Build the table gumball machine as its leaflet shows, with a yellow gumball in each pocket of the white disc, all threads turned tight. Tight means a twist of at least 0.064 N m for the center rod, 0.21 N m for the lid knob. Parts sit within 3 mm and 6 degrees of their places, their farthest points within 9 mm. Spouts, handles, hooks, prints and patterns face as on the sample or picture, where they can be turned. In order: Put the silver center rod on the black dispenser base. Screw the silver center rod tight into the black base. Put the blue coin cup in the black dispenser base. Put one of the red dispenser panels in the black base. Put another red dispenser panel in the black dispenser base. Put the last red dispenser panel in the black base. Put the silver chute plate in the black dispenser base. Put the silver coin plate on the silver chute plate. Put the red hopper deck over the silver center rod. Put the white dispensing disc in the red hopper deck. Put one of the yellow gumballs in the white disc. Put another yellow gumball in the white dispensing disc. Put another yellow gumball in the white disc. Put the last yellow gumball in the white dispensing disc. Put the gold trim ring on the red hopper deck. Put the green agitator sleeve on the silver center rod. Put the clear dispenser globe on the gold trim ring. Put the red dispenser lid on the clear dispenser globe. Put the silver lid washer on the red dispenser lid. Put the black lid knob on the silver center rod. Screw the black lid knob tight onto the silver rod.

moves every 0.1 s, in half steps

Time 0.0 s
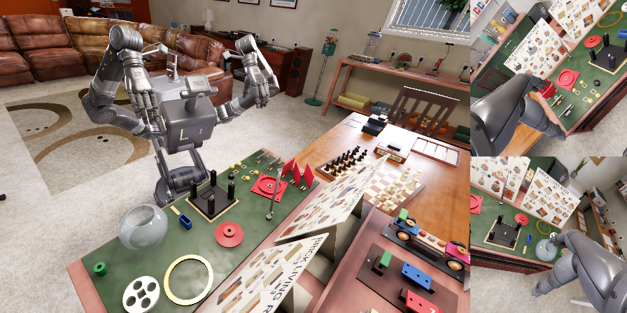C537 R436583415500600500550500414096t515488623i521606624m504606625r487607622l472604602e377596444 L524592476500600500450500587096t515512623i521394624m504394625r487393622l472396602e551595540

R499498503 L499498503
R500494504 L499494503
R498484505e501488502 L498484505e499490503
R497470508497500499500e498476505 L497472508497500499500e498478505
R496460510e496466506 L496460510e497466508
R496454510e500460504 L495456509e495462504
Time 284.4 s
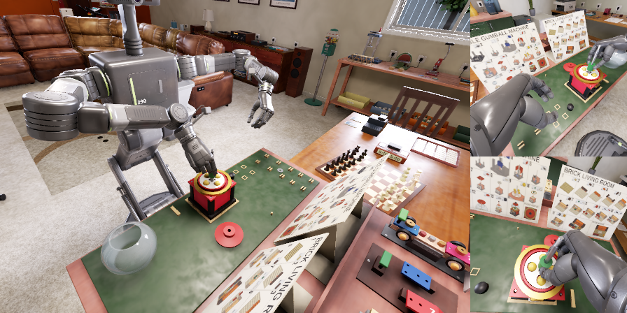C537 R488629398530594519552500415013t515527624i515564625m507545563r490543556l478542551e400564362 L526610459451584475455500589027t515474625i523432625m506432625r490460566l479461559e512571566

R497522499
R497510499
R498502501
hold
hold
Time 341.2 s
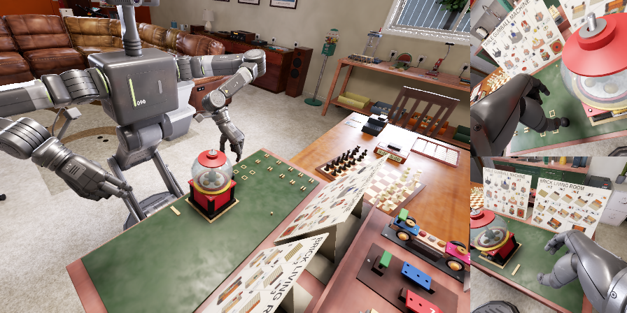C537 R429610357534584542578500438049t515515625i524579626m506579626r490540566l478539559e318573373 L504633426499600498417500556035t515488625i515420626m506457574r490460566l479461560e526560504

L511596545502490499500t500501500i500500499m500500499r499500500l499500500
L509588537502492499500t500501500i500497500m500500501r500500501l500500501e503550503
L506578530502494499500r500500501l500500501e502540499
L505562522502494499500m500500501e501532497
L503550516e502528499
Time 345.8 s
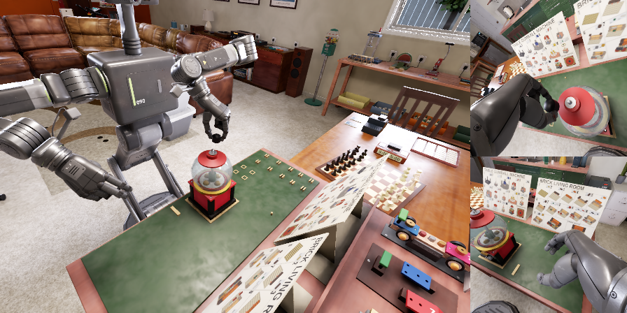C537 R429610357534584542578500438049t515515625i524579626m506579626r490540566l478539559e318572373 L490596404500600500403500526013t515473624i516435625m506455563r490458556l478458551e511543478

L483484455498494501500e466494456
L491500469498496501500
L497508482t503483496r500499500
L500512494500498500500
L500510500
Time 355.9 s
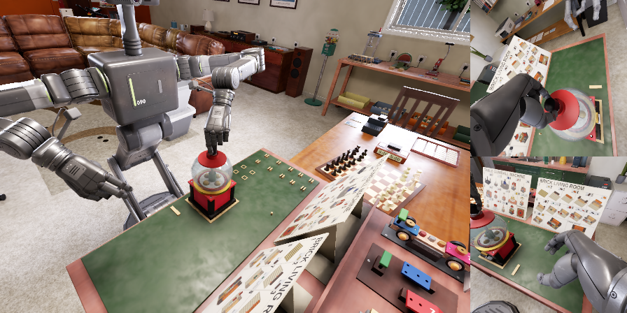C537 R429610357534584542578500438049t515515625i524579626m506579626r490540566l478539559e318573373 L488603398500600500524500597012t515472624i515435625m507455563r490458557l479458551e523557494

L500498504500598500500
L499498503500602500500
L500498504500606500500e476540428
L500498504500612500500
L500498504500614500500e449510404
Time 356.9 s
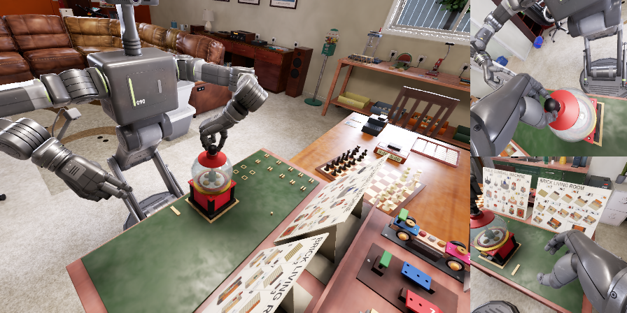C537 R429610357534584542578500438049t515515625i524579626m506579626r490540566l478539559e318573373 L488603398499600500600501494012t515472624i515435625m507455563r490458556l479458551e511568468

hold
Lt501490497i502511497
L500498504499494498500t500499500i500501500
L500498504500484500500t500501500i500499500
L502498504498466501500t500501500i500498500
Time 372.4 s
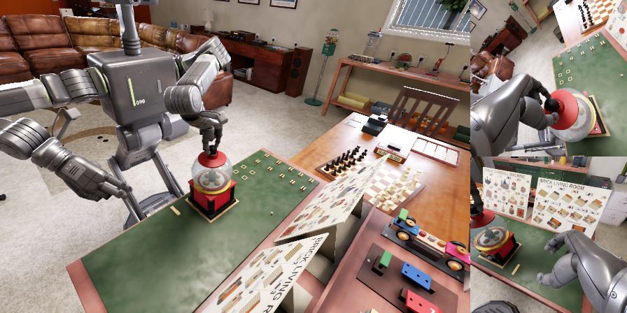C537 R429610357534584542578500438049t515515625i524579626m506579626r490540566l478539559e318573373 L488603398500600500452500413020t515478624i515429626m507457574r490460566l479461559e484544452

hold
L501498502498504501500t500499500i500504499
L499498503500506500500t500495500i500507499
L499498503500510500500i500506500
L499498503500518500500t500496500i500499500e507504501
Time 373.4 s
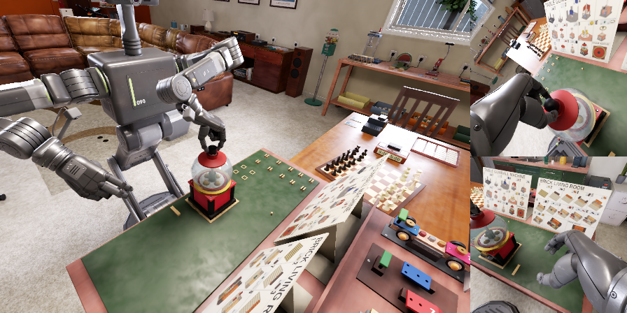C537 R429610357534584542578500438049t515515625i524579626m506579626r490540566l478539559e318573373 L488604398499600500406499465012t516472624i515435625m507457572r490460563l479461557e496544460

L498496501500614500500t501484495i503516495m500500497r500500497l501499497
L499496503500612500500t500490498i502510498m500500497r500500497
L501496502500612500500t499492498i501509498m500500497r500500497l500500498
L501498502500612500500m500500497r500499497l500500498
L499498503500612500500t500492498m500500497l500500498
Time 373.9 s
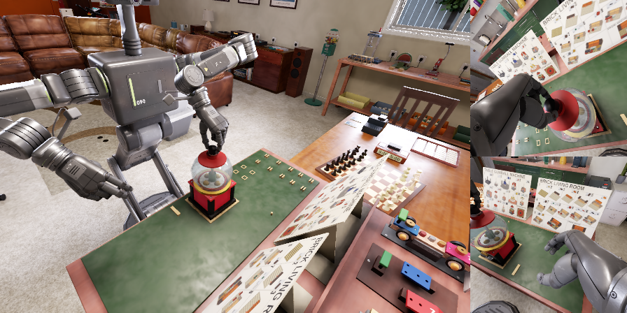C537 R429610357534584542578500438049t515515625i524579626m506579626r490540566l478539559e318573373 L488604398500600500417500556012t515473624i515434625m507456567r491460559l479460553e510542478

L499498503498614501500m500500497r499499498l500499498
L499498503498612501500e550544572
L499498503500606500500t500491498i502510498m500499498r500499499l500499499
L499498503500600500500t500492498l500499499
L501498502498594501500r500498499
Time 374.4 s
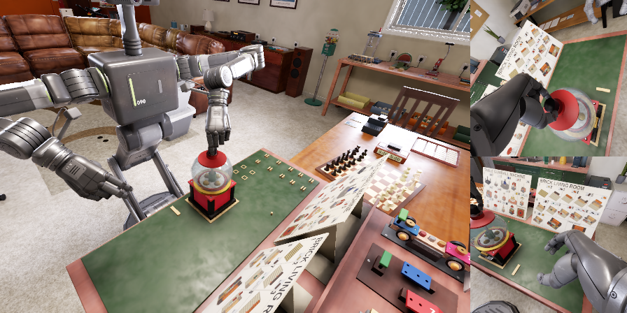C537 R429610357534584542578500438049t515515625i524579626m506579626r490540566l478539559e318573373 L488604398500600500502500600013t515473624i515434626m507456563r490458556l478459551e521553493

L501498502498592501500e513548505
L502498504500594500500t500491498e505544487
L500498504500598500500
L499498503500602500500
L499498503500608500500e476540432
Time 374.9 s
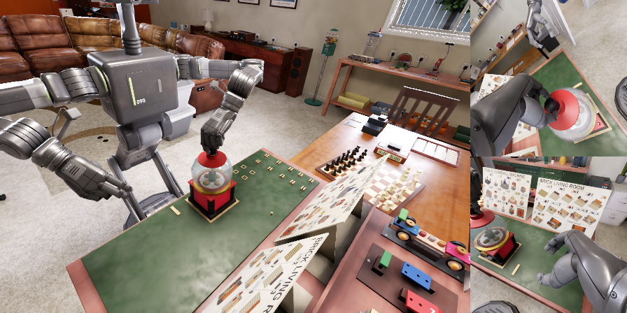C537 R429610357534584542578500438049t515515625i524579626m506579626r490540566l478539559e318572373 L488604398500600500573500568013t516473624i515435626m507455563r490457556l478458551e522565489

L499498503500612500500
L500498504500614500500t500490498i501510497
L500498504500608500500t500488497i502512496e439500402
L500498504497576499500t500486497i502514496
L502496504499536498500t500484495i502515495
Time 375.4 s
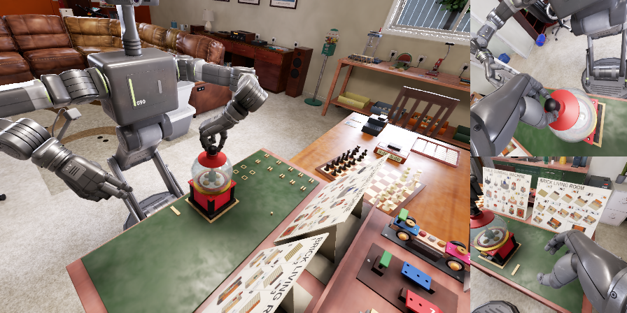C537 R429610356534584542578500438049t515515625i524579626m506579626r490540566l478539559e318573373 L488604398499600500600501495013t516473624i515435625m507455563r490457556l478458551e511568469

Lt500482495i502517495
L502498504t500484495i503515495
Lt499490498i502510498m500499499
Lt500495499i501505499
L499498503500498500500t500499500i499501500m500501500
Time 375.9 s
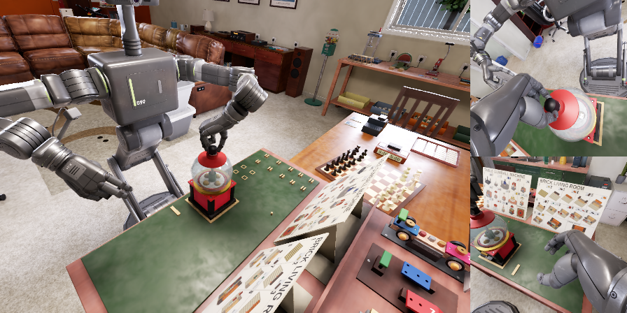C537 R429610357534584542578500438049t515515625i524579626m506579626r490540566l478539559e318573373 L488604398500600500600500494014t516473624i515434626m507455562r490457556l478459551e511568468

L499498503500490500500t500501500i499500500m500501501
L499498503500478500500t500501500i500499500
L502498504500454500500t500501500i500498500
L502498504499420498500t500502500i500497500e547496576
L502498504499394498500i500497499
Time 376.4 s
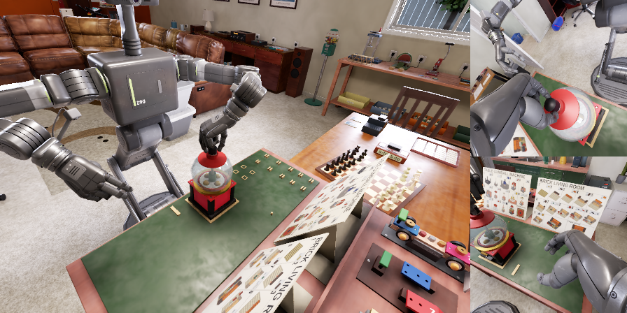C537 R429610357534584542578500438049t515515625i524579626m506579626r490540566l478539559e318573373 L488604397501600501594499533018t516476625i515431626m507456563r490457556l478458551e516568475

L500496504498382501500i500499499e546472593
L499498503496386502500i500499500m500501504r500500503l500501501e532450582
L499496503496396502500m500500506r500501504l501502505
L499496503498404501500m500500506r500502507l500501504
L499496503499408503500m499500506r500501504l500501503e490428524
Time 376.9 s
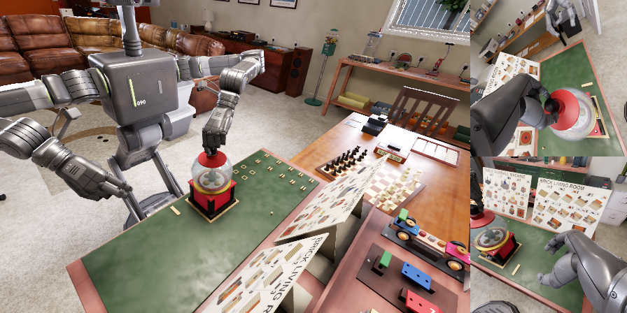C537 R429610357534584542578500438049t515515625i524579626m506579626r490540566l478539559e318573373 L488604398501600500534500594019t516477624i515429625m507456569r490459562l478460555e522557493

L499498503499408503500t499500500m499500502r500500503l500500502
L499498503498408501500m500500502r500500502
L499498503500402500500m500500502l501500502e478470468
L501496502500398500500r500500502
L501498502500388500500m500500502r500501501l500500502
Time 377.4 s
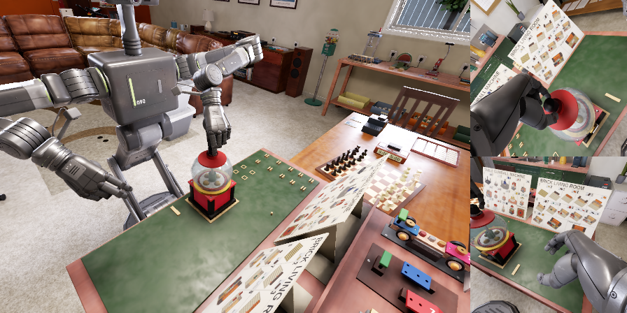C537 R429610357534584542578500438049t515515625i524579626m506579626r490540566l478539559e318573373 L488604398500600500455500590019t515477625i515429625m506457573r490459565l479461558e518545490

L503496501500382500500r500501501l500500502
L500496500500378500500r500501501
L501496502500376500500e428482407
L499498503502374499500e417482407
L500498504502374499500
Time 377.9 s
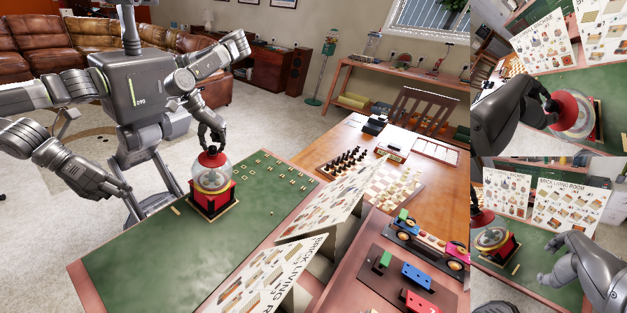C537 R429610357534584542578500438049t515515625i524579626m506579626r490540566l478539559e318573373 L488604398500600499402500519019t515477625i515429625m506457574r490460566l479461559e503539470

L499498503500378500500e440534419
L500500504501376502500
L500502504501378502500e446538438
L500500504503380501500e427506446
L499498503500406500500e434490461
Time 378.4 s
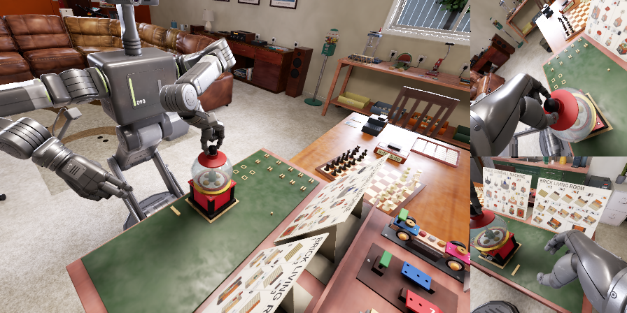C537 R429610357534584542578500438049t515515625i524579626m506579626r490540566l478539559e318573373 L488604398499600500434500425019t515477625i515429625m506457574r490460566l479461559e489546454

L498494501499450498500
hold
hold
hold
L502500504498504501500t500496500i500504500
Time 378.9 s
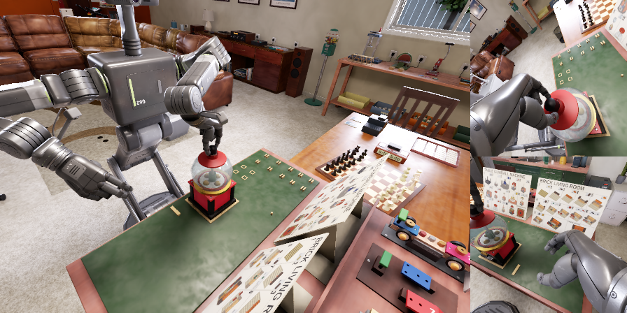C537 R429610357534584542578500438049t515515625i524579626m506579626r490540566l478539559e318573373 L488604398500600500451500413019t515477625i515429625m506457574r490460566l479461559e484545451

L501498502498506501500t500494500i500505500
L501498502500510500500i500506500
L500498504500518500500t500499500i500502500e510504502
L500500504500550500500t501492498i502509498m500500499r500500499l500500499e533508516
L502500504501586502500t501485496i503517495m500500497r500500497l500500497e559518532
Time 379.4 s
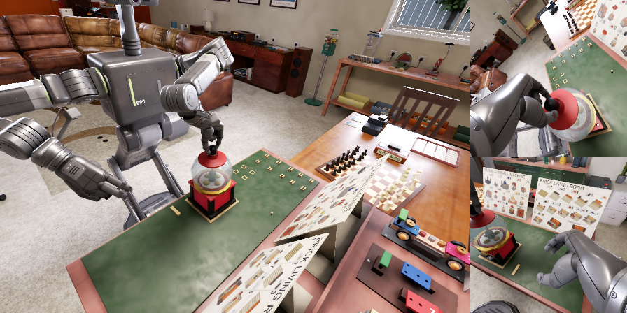C537 R429610357534584542578500438049t515515625i524579626m506579626r490540566l478539559e318573373 L488604398500600500432500427013t516473625i515432626m507457573r490460565l478461559e487545453

L501498502500608500500t501480494i503521493l501500497e565514540
L501496502497612499500m500500497r500500497e551480550
L501496502497612499500t501479493i503521493m500500497r500500497l501499498e543458560
L501498502500612500500m500500497l500500498
L501498502500614500500m500500497r500500497l500500498
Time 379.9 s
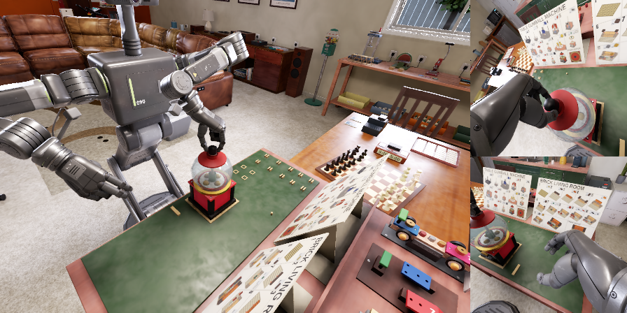C537 R429610357534584542578500438049t515515625i524579626m506579626r490540566l478539559e318573373 L488604398500600500401500512012t516472624i515433625m507457568r490460561l479460555e501541467

L501496502500614500500t500480494m500500497l500500498
L501498502500614500500m500500497r500499497l500499498
L501498502500612500500
L501498502498612501500m500499498l500499498e556538576
L501498502498612501500m500499498r499499498
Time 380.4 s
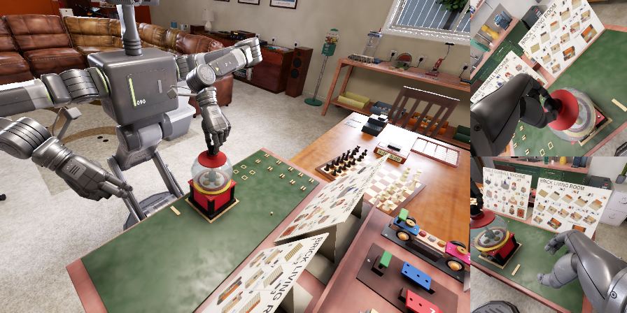C537 R429610357534584542578500438049t515515625i524579626m506579626r490540566l478539559e318573373 L488604398500600500452500588012t516472624i515433625m507456564r490459557l479459552e516546486

L501498502498606501500
L500498500500600500500
L500498500500594500500m500499499r500498499l500499500
Re502500499 L500498500498594501500e512544503
L499498503498594501500
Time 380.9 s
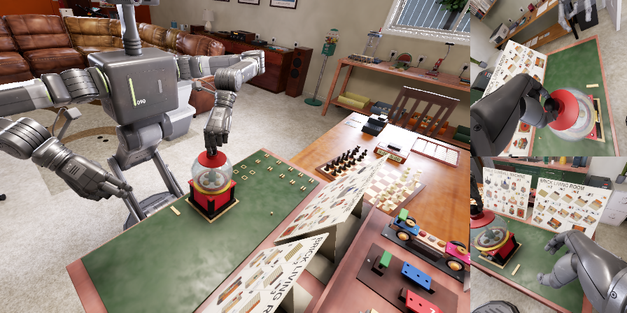C537 R429610357534584542578500438049t515515625i524579626m506579626r490540566l478539559e318573373 L488604398500600501524500597013t516472624i515434625m507455562r490457556l478458551e523558494

L499498503498596501500e497544467
L499498503500602500500
L499498503500608500500
L499498503499612498500e462528416
L499498503499614498500
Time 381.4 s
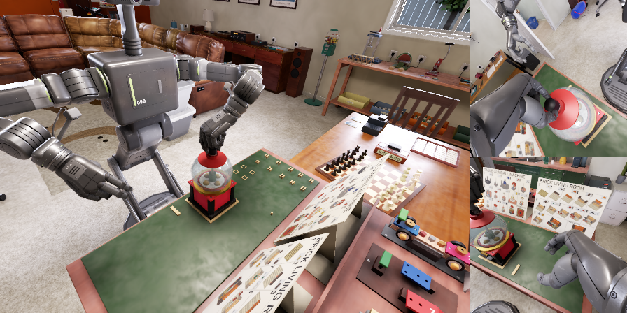C537 R429610357534584542578500438049t515515625i524579626m506579626r490540566l478539559e318573373 L488604398500600500593500537013t516472624i515434625m507455562r490457556l478458551e519568481

L499498503500610500500
L499498503500576500500t498480493
L499498503500538500500
L500498504
hold
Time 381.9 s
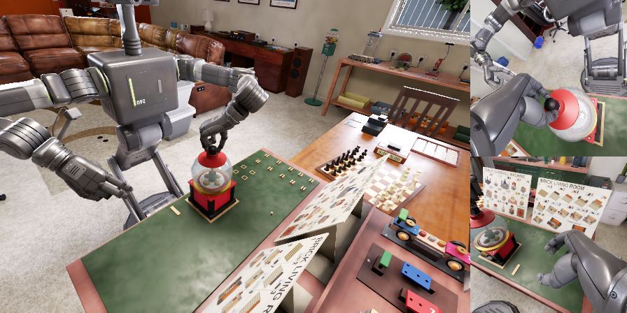C537 R429610357534584542578500438049t515515625i524579626m506579626r490540566l478539559e318573373 L488604398499600499600501494013t516472624i515434625m507455562r490457556l478458551e511569468

hold
L499496503501498497500t499489497i502511497
L499496503501494497500t500499500i500501500e502490506
L499496503500484500500t500501500i500499500
L500498504500466500500t500501500i500498500
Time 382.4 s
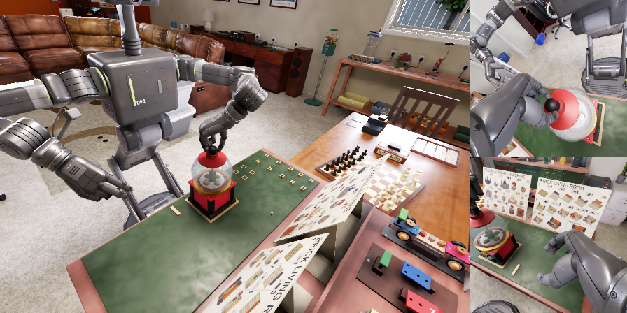C537 R429610357534584542578500438049t515515625i524579626m506579626r490540566l478539559e318573373 L488604397500600500600500498016t516475625i515433626m507455562r490457556l478458551e511568469

L502498504500432500500t500501500i500498500
L502498504500402500500t500501500i500497500e552492587
L502498506500386500500i500498500
L500498504498382501500t500501500m500501502r500501502l500501501e538460590
Re502502499 L499498503498392501500t500501500m500501506r500502504l500502503e521442571
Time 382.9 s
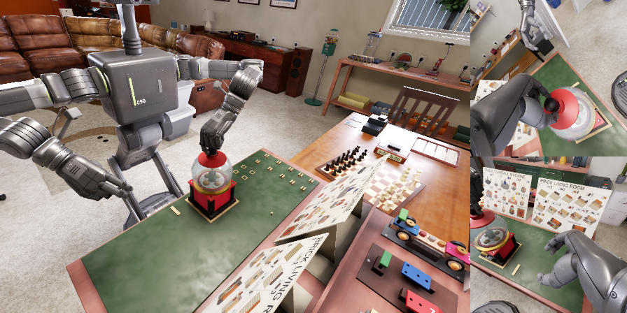C537 R429610357534584542578500438049t515515625i524579626m506579626r490540566l478539559e318573373 L488604398500600500566499575019t516476625i515430625m507455564r490457557l478459552e522565487

L499496503498402501500r500503505l501502506
L499496503498408501500m500500506r500501506l500501504
L499498503498408501500m500500502l500500502
L499498503498408501500m499500502r500499503l500500502e478430499
L499498503500406500500m499500502r500500502e476450480
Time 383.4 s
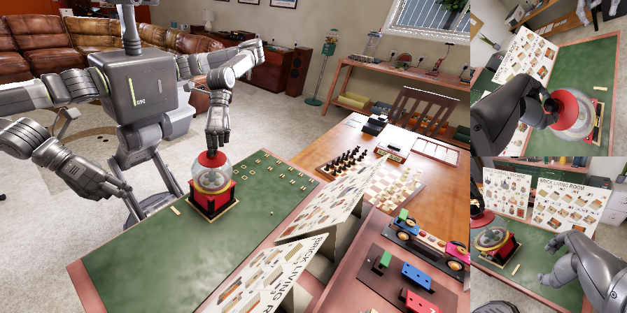C537 R429610357534584542578500438049t515515625i524579626m506579626r490540566l478539559e318573373 L488604398500600500502500600019t516477625i515429625m507456570r490459564l478460557e520548494

L501496502500400500500t499501500e477476460
L501498502500392500500m500500502r500501501l501500501
L502496499498386501500m500500502r500501501
L501498502500380500500m500500502e437466414
L501498502500376500500m500500502l500501501
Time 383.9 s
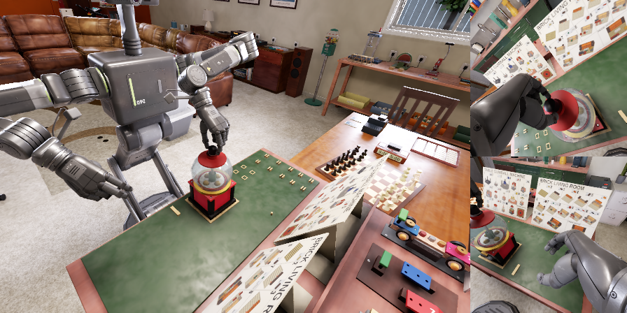C537 R429610357534584542578500438049t515515625i524579626m506579626r490540566l478539559e318573373 L488604398499600500417500556020t515477625i515429625m506456573r490460566l479460559e511542480

L499498503502376499500e422480407
L499498503502376499500e421494412
L499498503500376500500
L500500504501376502500e450554423
L500500504501376502500e451554430
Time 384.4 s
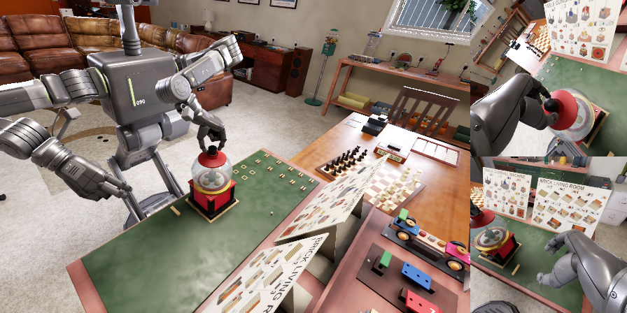C537 R429610357534584542578500438049t515515625i524579626m506579626r490540566l478539559e318573373 L488604398500600499410499456020t515477625i515429625m506456574r490460566l478461559e496543460

L502502506503378501500e435520443
L502498504502392499500e426492453
L499494503499434498500
L499494503498474501500
L500498504
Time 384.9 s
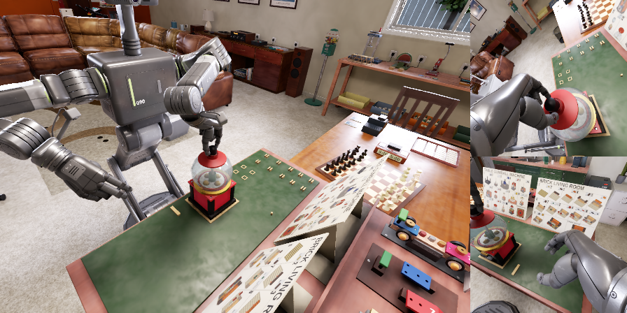C537 R429610357534584542578500438049t515515625i524579626m506579626r490540566l478539559e318573373 L488604398500600500451500413020t515477625i515429625m506456574r490460566l478461559e485545452

hold
L501500502500500500500
hold
Lt500495500i500504500
L500498504500504500500t500494500i500505500
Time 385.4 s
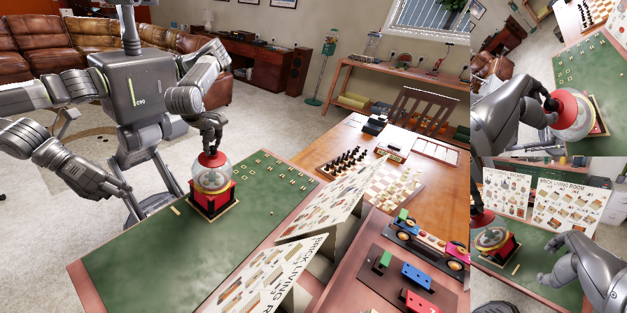C537 R429610357534584542578500438049t515515625i524579626m506579626r490540566l478539559e318573373 L488604397500600500451500413016t515475625i515431626m506456574r490460566l478461559e485545451

L500498504500508500500i500506500
L502496504500510500500t500495500i500501500
L502498504500524500500t501490497i501510497e509498507
L500500504500560500500t502478492i503523492m500500497r500500498l501499498e537506521
L500500504498594501500t504467486i506533486r500500497e560512533
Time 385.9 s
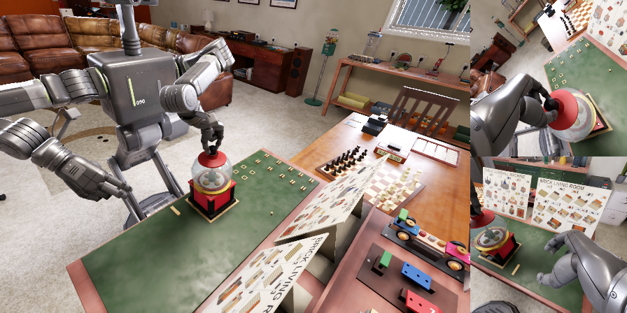C537 R429610357534584542578500438049t515515625i524579626m506579626r490540566l478539559e318573373 L488604398500600501435500424012t515472624i515434625m506456573r490460565l479461559e488545453

L501496502498612501500t503466486i506533486m500500497r500500497l501500497
L501496502498614501500i506533485m500500497r500500497l500500498e549472555
L501496502499616498500m500500497r500500497l500500498
L499496503500616500500m500500497r500500497l500500498
L501496502500616500500t506466485m500500497r500500497l501499498
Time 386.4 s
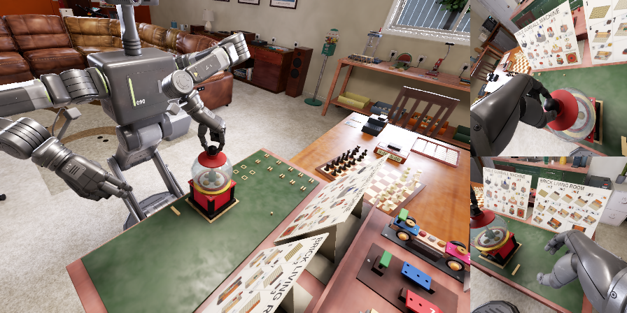C537 R429610357534584542578500438049t515515625i524579626m506579626r490540566l478539559e318573373 L488604398500600500402500520011t513471624i517435625m506456568r490460560l479460555e502542468

L501496502498616501500
L499496503498616501500m500500497r500499498l500499498
L499498503500616500500
L501498502500614500500e552536576
L501498502500612500500m500499498r499499498l500499498
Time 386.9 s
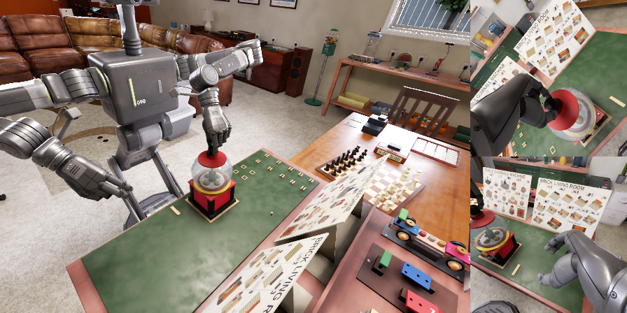C537 R429610357534584542578500438049t515515625i524579626m506579626r490540566l478539559e318573373 L488604398500600501461500592011t515471624i516435625m506456564r490459558l479459552e518548487

L499496503498604501500
L498496501498598501500
L498496501500594500500r500498499
L499496503500592500500e506544493
L499496503498590501500
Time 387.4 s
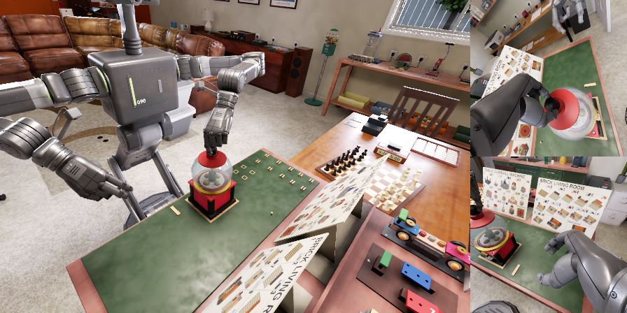C537 R429610357534584542578500438049t515515625i524579626m506579626r490540566l478539559e318573373 L488604398500600501532500595011t518471624i516434625m506455563r490457556l478458551e523559494

L497496503498582501500e496538469
L497496503500572500500
L495498504500566500500t499466486
L495496504500562500500
L496496506500548500500
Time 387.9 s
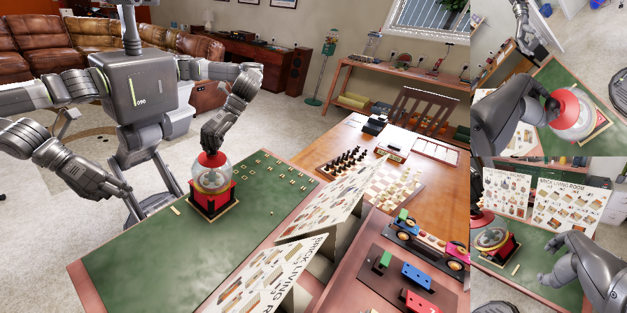C537 R429610357534584542578500438049t515515625i524579626m506579626r490540566l478539559e318573373 L488604397499600500582501557011t521471624i515435625m506455563r490457556l478458551e521567485

L496496506500534500500t497467485e488500471
L496498506500526500500
L496496506499524498500t495466485
L496496506501522497500
L496496506502522499500
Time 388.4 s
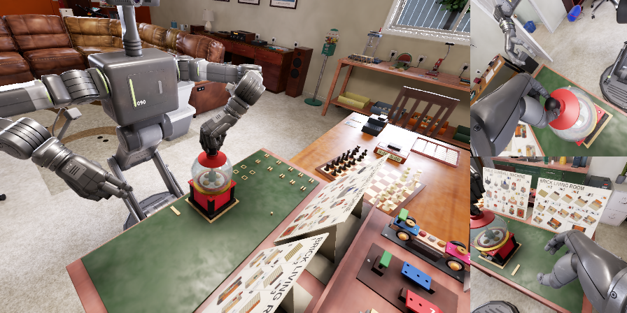C537 R429610357534584542578500438049t515515625i524579626m506579626r490540566l478539559e318573373 L488604397499600499592501540011t521471624i515435625m506455563r490457556l478458551e519568480

L498496505502522499500
L498496505500524500500
L498496505499524498500t494467486i506533485
L498496505501522497500
L498496505501522497500
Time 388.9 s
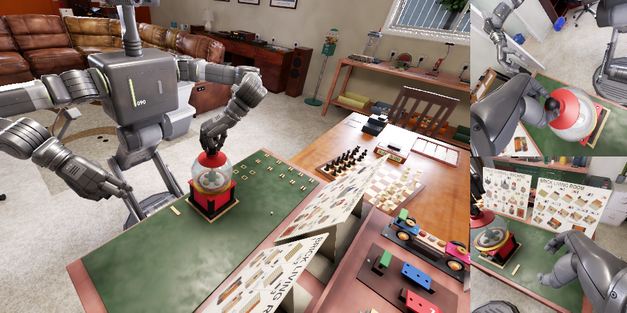C537 R429610357534584542578500438049t515515625i524579626m506579626r490540566l478539559e318573373 L488604397499600499597501525011t520471624i515434625m506455563r490457556l478458551e516569476

L498498505502526499500
L498498505500538500500
L498496505502548499500t493467485e465488454
L498496505501538497500
L499496507501520497500
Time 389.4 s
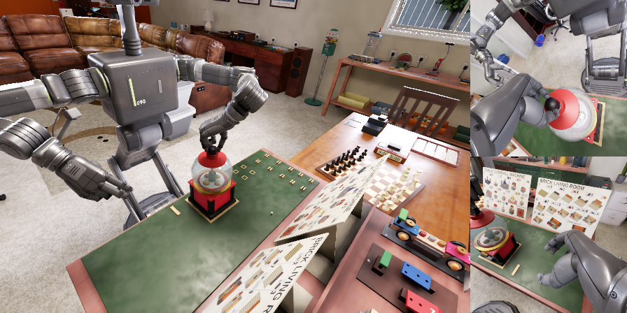C537 R429610357534584542578500438049t515515625i524579626m506579626r490540566l478539559e318573373 L488604397499600500600501496011t520471624i515434625m506455563r490457556l478458551e511568468

hold
L500498504500500500500t492467485i506534484
hold
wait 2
Lt491467485
Lt493468486i506533485
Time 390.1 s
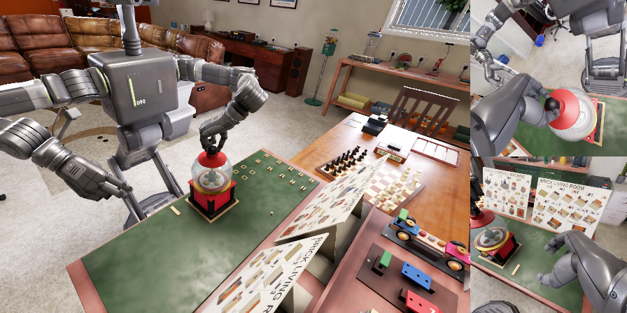C537 R429610357534584542578500438049t515515625i524579626m506579626r490540566l478539559e318573373 L488604397499600500600501496012t520472624i515434625m506455563r490457556l478458551e511568468

L500496504t495484495i503517495
Lt500501500i501500500
Li500499500
L500496504t499501500i500499500
Lt499501500i500499500
Lt499503500i500497500
Lt497506500i500494500m500501505r500501502l500501501
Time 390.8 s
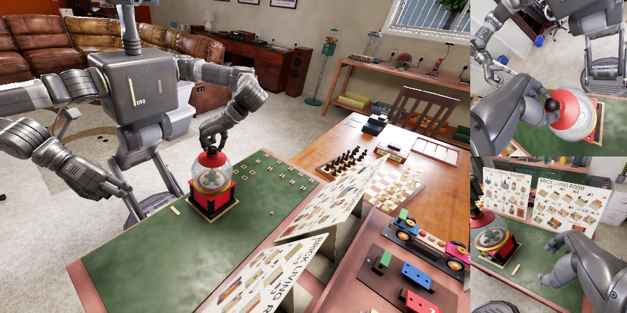C537 R429610357534584542578500438049t515515625i524579626m506579626r490540566l478539559e318573373 L488604398499600500600501495017t520475624i515431626m506455563r490457556l478458551e511568468

Lt496505500i500496500m500502507r500502506l501502505
L501496502t496502500i500499500m500502507r500501504l500501504
L500492504m500500506r500501507l500501503
L500484504m500499504l501502503
L500478504m500500502r500501504l501502503
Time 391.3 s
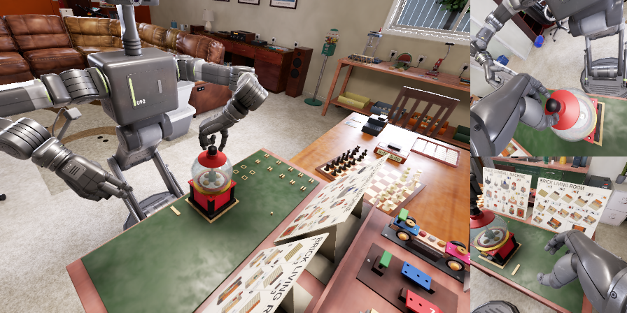C537 R429610357534584542578500438049t515515625i524579626m506579626r490540566l478539559e318573373 L488603398499600500600501495022t515479624i515427626m506457572r490460564l478461556e511567468

L502472504500498500500m500500502r500500502
L502468506500496500500l500500501
L505466513501490502500l500499501
L510470519501484502500
L514478527503478503500l500499501
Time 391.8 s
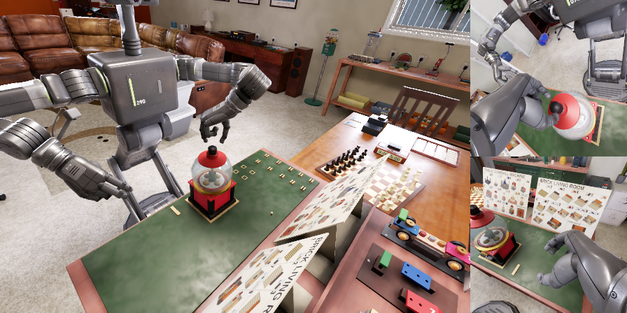C537 R429610357534584542578500438049t515515625i524579626m506579626r490540566l478539559e318573373 L489595400499600500600501503022t515479624i515427626m506457574r490460566l479461559e512564470

L518486533504470505500
L523492538504466505500e536498561
L524496542504462505500
L524498542506460504500
L524498542507460506500
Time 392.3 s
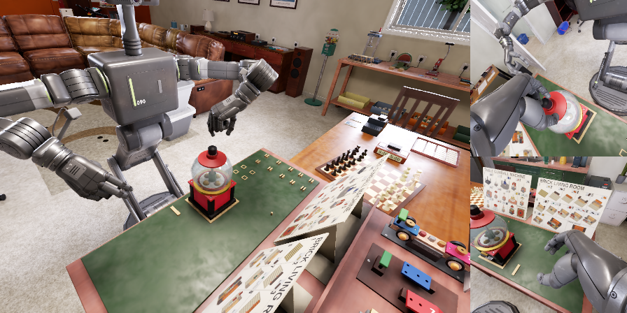C537 R429610357534584542578500438049t515515625i524579626m506579626r490540566l478539559e318573373 L494594408495600503595504530022t515479624i515427626m506457574r490460566l479461559e520565485

L524498542507460506500
L524500542505460507500
L525500544504460505500e521496571
L525500544506460504500
L525498544506460504500
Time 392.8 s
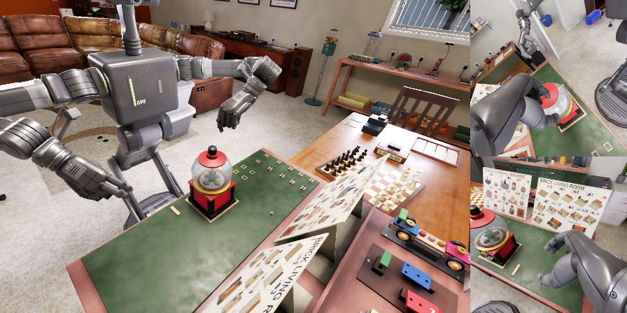C537 R429610357534584542578500438049t515515625i524579626m506579626r490540566l478539559e318573373 L500594419488599506577505563022t515479624i515427626m506457574r490460566l479461559e526565502

L525498544505460507500
L525498544505460507500
L525500544506460504500
L525500544506460504500
L525498544506462504500
